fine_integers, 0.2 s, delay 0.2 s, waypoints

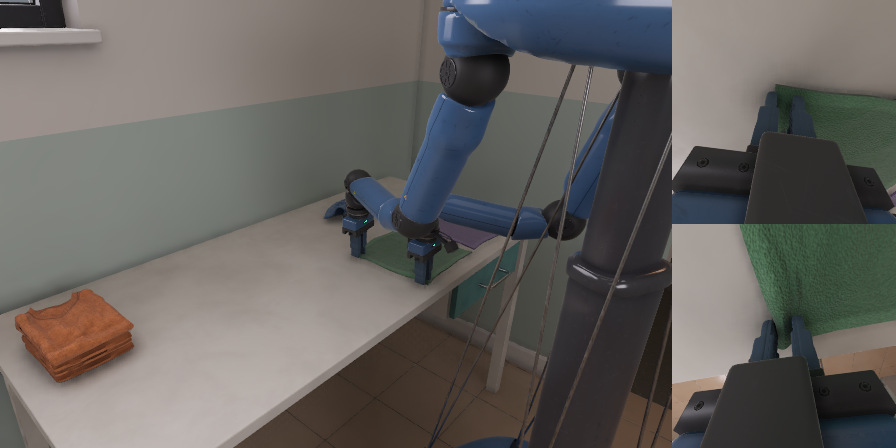R 357 86 815, 3 -6 -100, 44 -90 7, 19. L 561 188 816, 4 -6 -100, 49 -87 7, 16. Base. Camera -636 770 1484, 84 -36 -40, -38 -92 2
35735,8628,81539,29974,6959,236,1929,56074,18768,81649,29729,7762,354,1581,0,0,0

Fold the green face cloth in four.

35871,8358,81328,30072,6956,240,914,56166,18662,81340,29718,7737,392,865,-29,-57,-10
